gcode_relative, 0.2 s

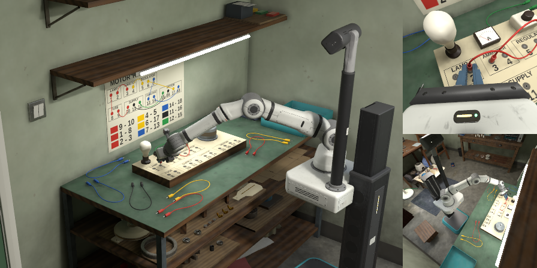R 670 497 80, 69 -19 -69, -26 -96 0, 12. Base. Camera -1267 2177 1337, 65 -65 -40, -71 -71 1

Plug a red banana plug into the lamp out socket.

G91 G1 X0.0 Y0.0 Z-4.5 A0.0 B0.0 C0.0 S0.0
